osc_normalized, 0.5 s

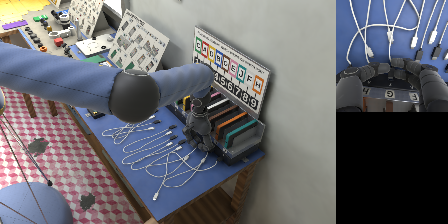R 754 -562 25, 5 -1 -100, -4 100 -2, 4, tips 0 -15 158, 15 7 160, -15 16 160. Base. Camera 107 -1206 1001, 45 60 -66, 81 -59 1

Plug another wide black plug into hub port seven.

[0.037, -0.001, -0.020, 0.000, 0.000, 0.000, 1.00, 0.000, 0.000, 0.000, 0.000, 0.000, 0.000, 0.000, 0.000, 0.000, 0.000, 0.000, 0.000]
